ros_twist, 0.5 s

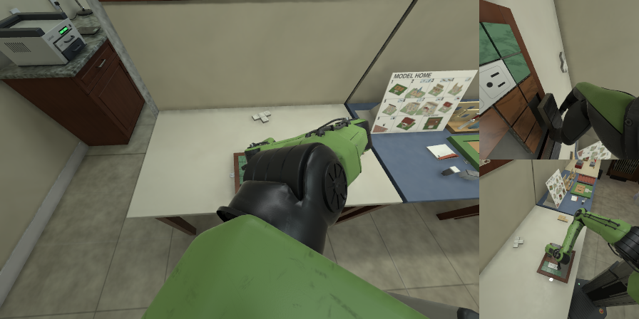R 154 -515 55, -56 -39 -73, 55 -84 3, 19, tips 15 23 124, 14 69 125, 6 45 63, -10 43 56. Base. Head -59 58. Camera 85 -60 683, 27 -46 -85, -86 -51 0

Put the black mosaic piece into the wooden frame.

twist: {linear: {x: 0.010, y: 0.002, z: -0.026}, angular: {x: 0.07, y: -0.01, z: 0.02}}
gripper: {position: 0.004}
thumb: {thumb_x: -0.004, thumb_y: 0.002, thumb_z: -0.002}
index: {index_x: 0.000, index_y: 0.000, index_z: 0.000}
middle: {middle_x: 0.000, middle_y: 0.000, middle_z: 0.000}
ring: {ring_x: 0.000, ring_y: 0.000, ring_z: 0.000}
cmd_vel: {linear: {x: 0.000, y: 0.000}, angular: {z: 0.002}}
head: {pan: 0.00, tilt: 0.00}
